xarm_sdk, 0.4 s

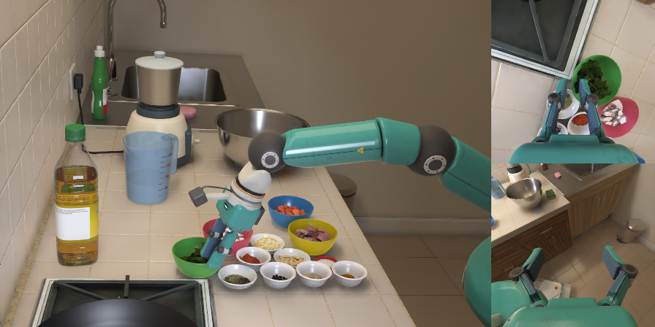R 317 -331 308, 83 19 -52, 21 -98 -3, 96. L 512 679 63, 30 22 -93, 87 -46 17, 22. Camera -176 1521 696, 55 -74 -38, -78 -62 8
right.set_servo_cartesian([317.3, -330.6, 308.0, -177.0, -58.3, 9.6])
right.set_gripper_position(850)
left.set_servo_cartesian([511.5, 678.8, 62.7, 169.7, -19.0, 65.6])
left.set_gripper_position(196)

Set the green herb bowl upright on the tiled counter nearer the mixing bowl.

right.set_servo_cartesian([317.4, -330.6, 308.0, -177.0, -58.4, 9.6])
left.set_servo_cartesian([514.2, 680.4, 47.1, 169.7, -19.1, 65.6])
